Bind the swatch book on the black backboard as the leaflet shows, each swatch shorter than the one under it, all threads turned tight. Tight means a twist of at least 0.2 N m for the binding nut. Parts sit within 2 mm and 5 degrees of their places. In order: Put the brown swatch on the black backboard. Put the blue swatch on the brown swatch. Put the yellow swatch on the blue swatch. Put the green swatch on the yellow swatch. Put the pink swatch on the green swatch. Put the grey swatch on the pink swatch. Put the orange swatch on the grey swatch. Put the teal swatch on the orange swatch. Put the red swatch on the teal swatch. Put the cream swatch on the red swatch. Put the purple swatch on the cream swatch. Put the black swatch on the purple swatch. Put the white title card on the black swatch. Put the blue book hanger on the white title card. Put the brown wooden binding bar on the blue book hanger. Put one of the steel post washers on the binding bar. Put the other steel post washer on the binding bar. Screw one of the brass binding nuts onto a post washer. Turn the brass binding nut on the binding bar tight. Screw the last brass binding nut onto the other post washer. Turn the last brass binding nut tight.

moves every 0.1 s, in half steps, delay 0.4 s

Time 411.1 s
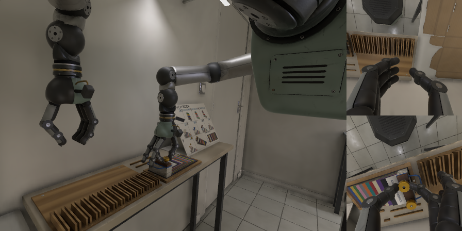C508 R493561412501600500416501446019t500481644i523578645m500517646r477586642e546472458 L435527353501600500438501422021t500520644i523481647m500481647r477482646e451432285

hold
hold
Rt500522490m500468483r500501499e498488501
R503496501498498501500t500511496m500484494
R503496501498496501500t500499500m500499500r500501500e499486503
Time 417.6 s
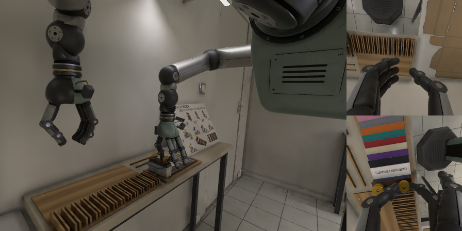C508 R493561412500600500566500425019t500481644i523579645m500517646r477584643e542458456 L435527353501600500438501422021t500520644i523481647m500481647r477482646e451432285

R503498501502592499500
R504496499502590499500
R503496498500590500500
R502498499500592500500
R502498499500590500500
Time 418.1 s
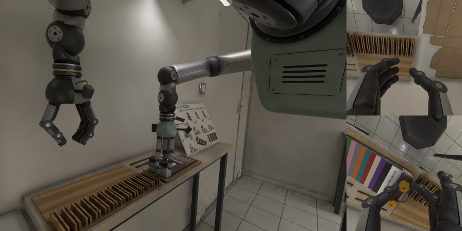C508 R493561412501600499486499401019t500481644i523578645m500517646r477584643e544465458 L435527353501600500438501422021t500520644i523481647m500481647r477482646e451432285

R503496501502592499500
R503498501499590498500
R502498499499590498500
R503496501500582500500
R504496499500550500500
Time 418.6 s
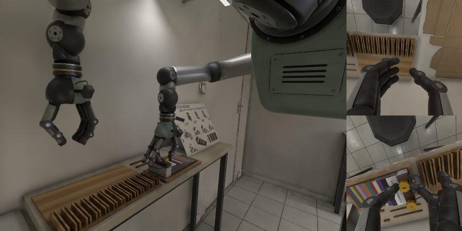C508 R493561412500600499416500446019t500481644i523578645m500517646r477584643e546472458 L435527353501600500438501422021t500520644i523481647m500481647r477482646e451432285

R503498498500516500500
hold
R503496501
Rt500515494m500476490r500503498e494486499
R502498499503498501500t500505499m500493498r500501499
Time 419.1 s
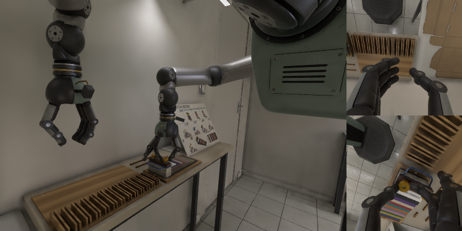C508 R493561412500600499401500516019t500481644i523578645m500517646r477584643e547476458 L435527353501600500438501422021t500520644i523481647m500481647r477482646e451432285

R502496499503496501500t500499500m500501500r500501500e489480495
R503496501500496500500e491480497
R503498501500496500500t500499500e494482499
R503496501500494500500t500500499m500500499e493482497
R502492499500484500500t500497500i500504498m500504500r500504498e494470499
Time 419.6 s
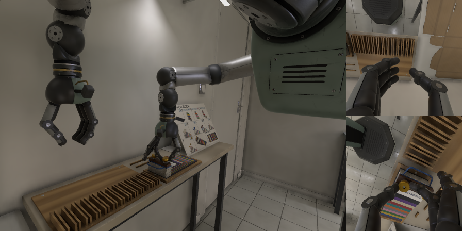C508 R493561412500600500401500516020t500480644i523578645m500517647r477583644e546474458 L435527353501600500438501422021t500520644i523481647m500481647r477482646e451432285

R503494498500446500500t500496500m500505500e489456495
R504496499500406500500i500504498m500504500
R503498501498390501500t500498500i500507496r500504497e492466496
R503500501498386501500i500513492r500510493
R503498501499386503500i500515490r500508494
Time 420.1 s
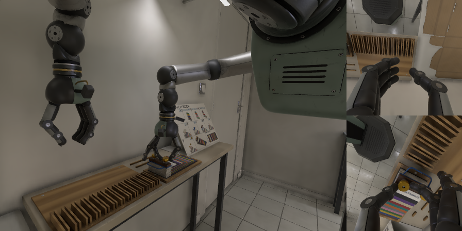C508 R493560412500600500400500509025t500477645i523579645m500520646r477585642e544468458 L435527353501600500438501422021t500520644i523481647m500481647r477482646e451432285

R504498499498386501500i500514490r500512491e493468493
R504498499500386500500i500509493r500508493
R503498501501386502500i500506495r500508493
R503498501501388502500
R503498501500386500500r500503498e492470488
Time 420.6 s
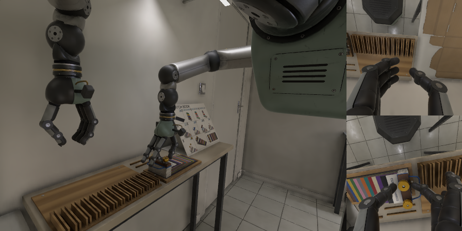C508 R493560412500600500438500421031t500475645i523592637m500523646r477592638e543458457 L435527353501600500438501422021t500520644i523481647m500481647r477482646e451432285

R503498501498386501500
R503498501498386501500i500501499r500504496e490468482
R504498499500388500500r500503497
R504498499500388500500
R503498501498386501500e490470478
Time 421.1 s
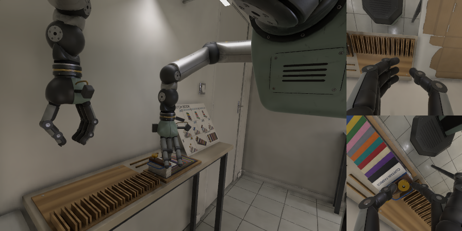C508 R493560412500600500540500408031t500474645i523602630m500524646r477598633e540450454 L435527353501600500438501422021t500520644i523481647m500481647r477482646e451432285

R503498501498388501500
R503498501499386503500
R503498501499386503500
R503498501500386500500e493484483
R503498501500386500500e497500495
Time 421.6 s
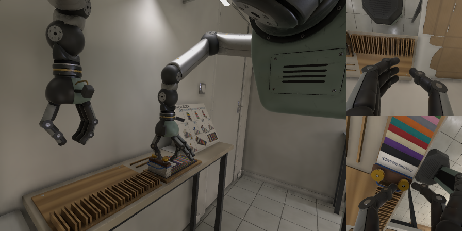C508 R493560412501600500600499492031t500474645i523602629m500524646r477602629e538441449 L435527353501600500438501422021t500520644i523481647m500481647r477482646e451432285

R503500501498386501500e499502498
R503500501498386501500e499502498
R503498501498386501500e498502497
R503498501499398503500
R503498501501438502500
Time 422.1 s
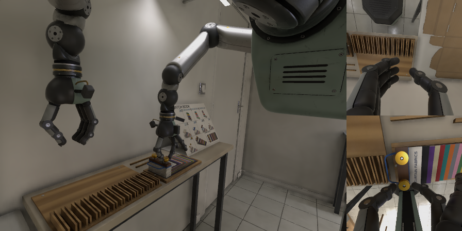C508 R493559412501600500554499584031t500474645i523602629m500524646r477602629e536435444 L435527353501600500438501422021t500520644i523481647m500481647r477482646e451432285

hold
R503498501500498500500
hold
hold
R503500501t500502500m500499500
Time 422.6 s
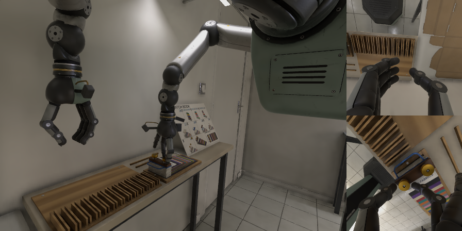C508 R493560412500600500466500594031t500474645i523602629m500524646r477602629e536433442 L435527353501600500438501422021t500520644i523481647m500481647r477482646e451432285

R501504502t500505500m500496500
R501506502
Rt500505500m500496500
R503500501500502500500t500500501m500496500
R503498501500508500500t500499500m500496500
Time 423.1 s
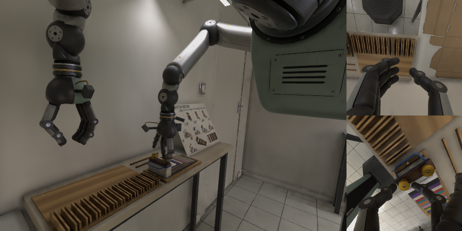C508 R493560412500600500465500594031t500475645i523602629m500523646r477602629e536433442 L435527353501600500438501422021t500520644i523481647m500481647r477482646e451432285

R503498501500522500500t500506498i500499501m500493498r500499501
R503498501500552500500t500516494i500497503m500480492r500495504
R503498501500578500500t500524489i500495504m500469483r500494505
R503498501500588500500t500524489i500494505m500468482r500494505
R503498501500590500500t500524489i500494505m500467482r500494505
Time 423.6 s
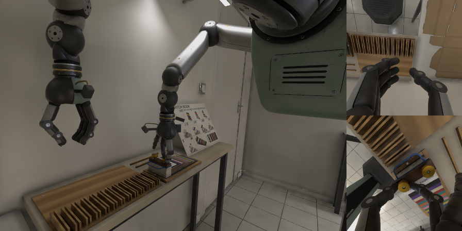C508 R493561412500600500468500595023t500478645i523602629m500519647r477602629e536434442 L435527353501600500438501422021t500520644i523481647m500481647r477482646e451432285

R503498501500592500500i500494505r500493505
R503496501500592500500i500493505r500493505
R502496499500590500500i500493504r500493504
R502498499500590500500i500493504r500493504
R502498499500590500500i500493504r500493504
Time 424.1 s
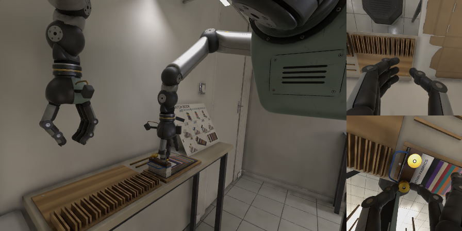C508 R493561412500600500535500594019t500480644i523597634m500517646r477596635e538440448 L435527353501600500438501422021t500520644i523481647m500481647r477482646e451432285

R503496501500590500500i500493504r500493504
R503498501500590500500i500493504r500493504
R503498501500592500500i500494503
R503496501500592500500i500495503
R503496501500592500500
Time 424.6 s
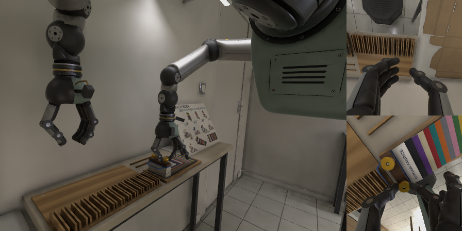C508 R493561412500600499594500534019t500481644i523587640m500517646r477585641e540448453 L435527353501600500438501422021t500520644i523481647m500481647r477482646e451432285

R503498501500590500500
R503498501500590500500
R503496501502590499500
R503496501499592498500
R503498501499592498500
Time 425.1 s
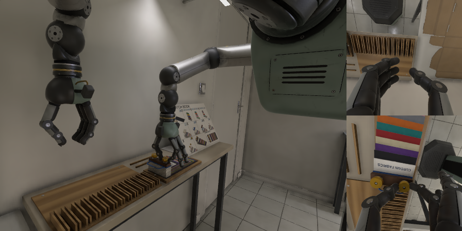C508 R493561412500600499587500450019t500481644i523579645m500517646r477579645e542456456 L435527353501600500438501422021t500520644i523481647m500481647r477482646e451432285

R503496501500590500500
R503496501500592500500
R504498499500592500500
R503496498500590500500
R502496499500590500500
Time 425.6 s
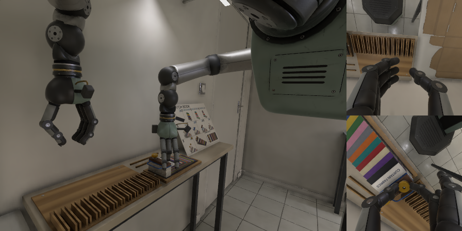C508 R493561412500600499519499402019t500481644i523578645m500517646r477579645e544464458 L435527353501600500438501422021t500520644i523481647m500481647r477482646e451432285

R502496499500590500500
R504498499500590500500
R504496499500592500500
R503496501502592499500
R502496499502592499500
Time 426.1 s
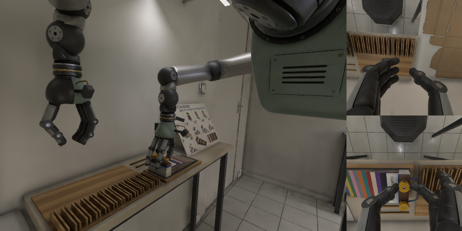C508 R493561412499600500437499422019t500481644i523578645m500517646r477579645e546470458 L435527353501600500438501422021t500520644i523481647m500481647r477482646e451432285

R502496499500580500500
R503496501500546500500
hold
hold
R504496499498498501500t500521491m500470484e499486503
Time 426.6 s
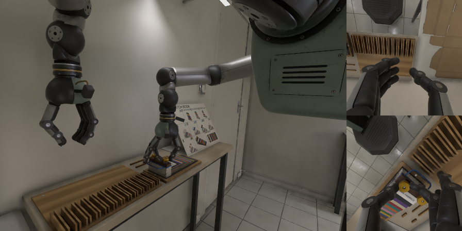C508 R493561412500600501400500497019t500481644i523578645m500517646r477579645e546475457 L435527353501600500438501422021t500520644i523481647m500481647r477482646e451432285

R503496501498496501500t500510497m500485495e497478502
R503496501498494501500t500499500m500500501e496480501
R503494501500494500500m500499500e496478501
R503476501500496500500m500500499e493464500
R503460498500496500500m500500499e494450502
